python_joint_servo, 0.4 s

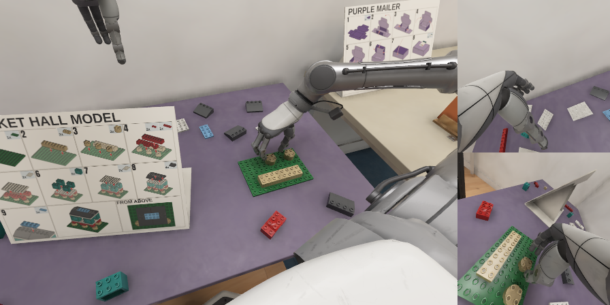R joints -1 97 -10 130 116 -50 -49, 407 -381 56, -2 0 -100, 24 97 -1, 42, tips 14 21 134, 26 80 136, 7 80 136, -11 43 71. L joints 114 28 -82 66 -97 78 -116, 680 -103 324, 0 0 -100, -100 0 0, 104, tips 9 10 133, 25 -112 135, 6 -113 135, -11 -113 131. Torso joints 580. Base. Camera 120 -45 536, 55 -35 -75, -54 -84 0
right.servo_j([-0.022, 1.690, -0.171, 2.276, 2.030, -0.881, -0.861])
right.gripper.move(0.042)
right.move_thumb(0.014, 0.021, 0.134)
right.move_index(0.026, 0.080, 0.136)
right.move_middle(0.007, 0.080, 0.136)
right.move_ring(-0.011, 0.043, 0.071)
left.servo_j([1.995, 0.485, -1.436, 1.153, -1.687, 1.360, -2.018])
left.gripper.move(0.104)
left.move_thumb(0.009, 0.010, 0.133)
left.move_index(0.025, -0.112, 0.135)
left.move_middle(0.006, -0.113, 0.135)
left.move_ring(-0.011, -0.113, 0.131)
torso.move(0.580)
base.move(0.000, 0.000, 0.000)

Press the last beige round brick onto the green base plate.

right.servo_j([-0.044, 1.751, -0.101, 2.275, 2.119, -0.887, -0.876])
right.move_thumb(0.014, 0.022, 0.134)
right.move_index(0.026, 0.081, 0.136)
left.servo_j([1.995, 0.484, -1.436, 1.152, -1.687, 1.360, -2.019])
